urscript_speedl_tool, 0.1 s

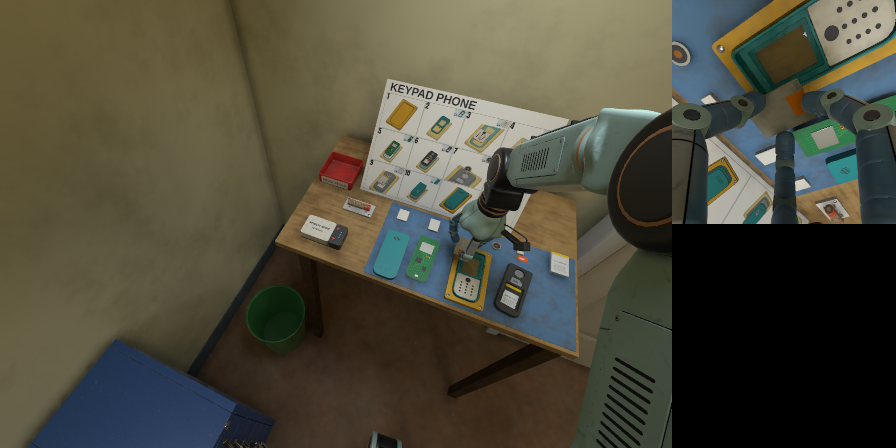R 311 639 391, 0 100 1, -99 0 -12, 36, tips 0 -25 147, 22 12 146, -23 14 147. Base. Camera 693, 0 82 58, 100 0 0

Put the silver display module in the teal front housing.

speedl(in_tool([0.096, -0.030, -0.001, 0.00, 0.00, 0.00]), a=5)
rq_move(218)
set_thumb([0.000, 0.000, 0.000])
set_index([0.000, 0.000, 0.000])
set_middle([0.000, 0.000, 0.000])
set_base([0.000, 0.000, 0.00])
